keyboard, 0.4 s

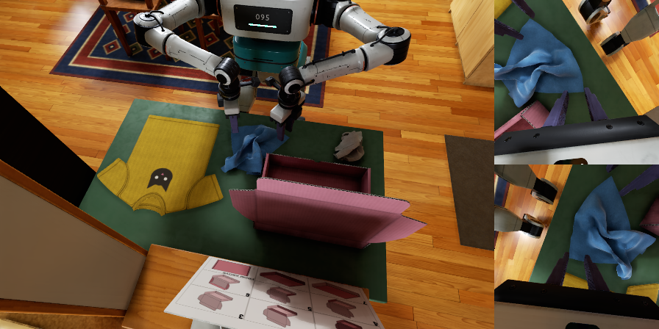R -88 857 648, 0 100 0, 9 0 -100, 38. L 95 856 605, 0 100 1, 65 0 76, 40. Base. Camera 903, -4 87 49, 100 5 0

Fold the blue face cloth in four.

R> a2 f18 q2 L> f19 w1 e1
